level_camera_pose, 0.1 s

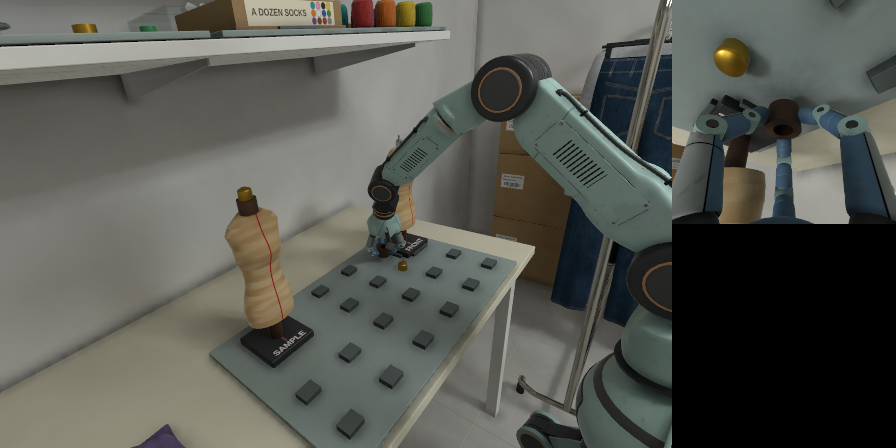R 88 512 922, -2 92 38, -89 -19 41, 34, tips 0 -26 146, 22 13 146, -20 12 146. Base. Camera 569, -4 41 91, 99 10 0
R522628481498592538411481541034t500500500i500500500m500500500 B500500500

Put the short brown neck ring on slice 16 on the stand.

R522627481498592538411481541019t500503499i497498499m502499499
